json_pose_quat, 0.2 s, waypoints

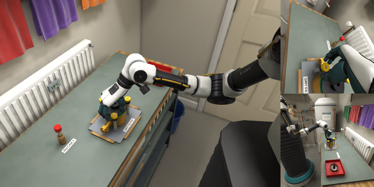R 464 -322 126, 1 -1 -100, 85 52 0, 32, tips 15 23 124, 24 71 125, 6 70 125, -10 41 66, -22 40 59. Base. Camera 336 233 756, 3 -74 -67, -100 -6 2
{"arm": {"position": [0.464, -0.322, 0.126], "rotation": [0.004, 0.489, 0.872, -0.002], "gripper": 0.032, "thumb": [0.015, 0.023, 0.124], "index": [0.024, 0.071, 0.125], "middle": [0.006, 0.070, 0.125], "ring": [-0.010, 0.041, 0.066], "little": [-0.022, 0.040, 0.059]}, "base": [0.000, 0.000, 0.000]}

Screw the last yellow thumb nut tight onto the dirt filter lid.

{"arm": {"position": [0.464, -0.323, 0.126], "rotation": [0.001, 0.483, 0.876, 0.000], "thumb": [0.014, 0.024, 0.124], "index": [0.024, 0.070, 0.125], "little": [-0.021, 0.040, 0.060]}}
